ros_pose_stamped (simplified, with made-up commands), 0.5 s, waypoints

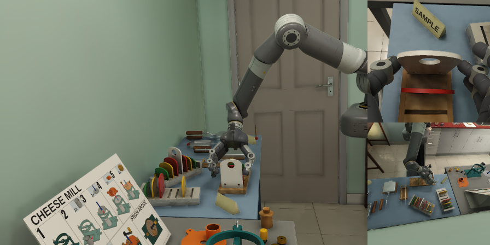R 512 349 929, -21 69 -70, 95 31 2, 88, tips 0 -55 176, 30 73 178, 0 56 178, -30 73 178. Base. Camera -89 1503 1395, 56 -80 -20, -83 -56 -8
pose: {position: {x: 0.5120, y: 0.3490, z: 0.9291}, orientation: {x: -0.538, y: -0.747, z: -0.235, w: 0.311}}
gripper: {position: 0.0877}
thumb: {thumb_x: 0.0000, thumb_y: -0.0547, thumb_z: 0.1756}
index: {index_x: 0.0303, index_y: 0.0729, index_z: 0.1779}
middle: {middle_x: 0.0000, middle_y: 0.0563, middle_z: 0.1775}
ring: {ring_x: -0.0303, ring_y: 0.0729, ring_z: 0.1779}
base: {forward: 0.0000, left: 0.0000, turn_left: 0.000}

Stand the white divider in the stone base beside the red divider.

gripper: {position: 0.0639}
thumb: {thumb_x: 0.0000, thumb_y: -0.0466, thumb_z: 0.1746}
index: {index_x: 0.0303, index_y: 0.0726, index_z: 0.1780}
middle: {middle_x: 0.0000, middle_y: 0.0462, middle_z: 0.1775}
ring: {ring_x: -0.0303, ring_y: 0.0726, ring_z: 0.1780}
base: {forward: -0.0001, left: 0.0000, turn_left: 0.000}
